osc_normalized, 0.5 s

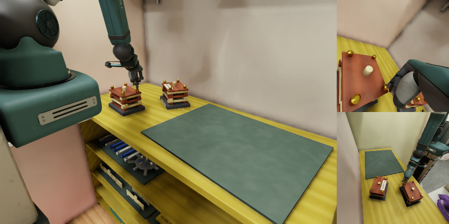R 553 224 130, 15 7 -99, 91 38 16, 0, tips 21 44 81, 18 46 124, 6 43 75. Base. Camera -106 -461 424, 72 55 -42, 60 -80 -1

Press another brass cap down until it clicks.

[0.002, 0.003, -0.052, 0.000, 0.000, 0.000, 1.00, 0.000, 0.000, 0.000, -0.002, -0.007, 0.002, 0.000, 0.000, 0.000, 0.000, 0.000, 0.000]
